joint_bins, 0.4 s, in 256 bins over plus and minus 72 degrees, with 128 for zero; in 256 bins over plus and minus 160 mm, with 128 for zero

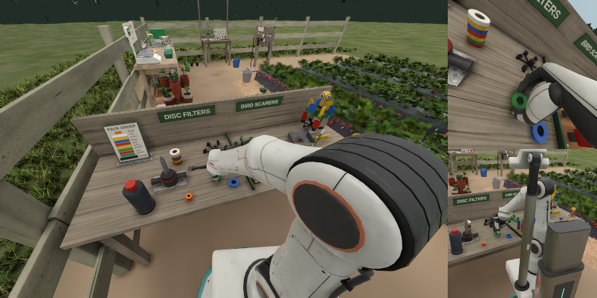R joints -24 0 135 -66 20 75, 529 163 22, 3 0 -100, 100 -3 3, 45, tips 21 31 176, 34 96 178, 9 99 178, -14 57 87, -30 57 78. Torso joints 378. Base. Camera 24 152 671, 74 -4 -68, -6 -100 0

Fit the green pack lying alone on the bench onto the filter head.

131 120 124 174 126 69 57 128 128 128 128 128 128 128 128 128 127 129 123 127 129 125 128 128 128 128
